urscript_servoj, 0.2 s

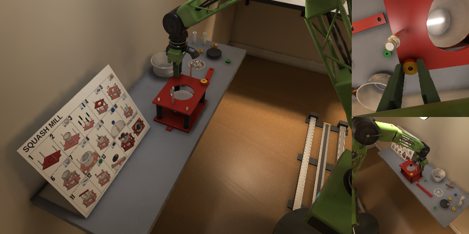R joints -7 35 95 0 50 166, 868 101 118, 0 0 -100, -35 93 0, 25. Torso joints 549. Base. Camera 247 839 855, 45 -53 -72, -76 -66 1
servoj([-0.1244, 0.6081, 1.6589, -0.0008, 0.8783, 2.9039])
rq_move(194)
set_torso([0.549])
set_base([0.000, 0.000, 0.0000])

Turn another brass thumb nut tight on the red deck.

servoj([-0.1240, 0.6099, 1.6553, -0.0008, 0.8802, 2.8949])
rq_move(169)
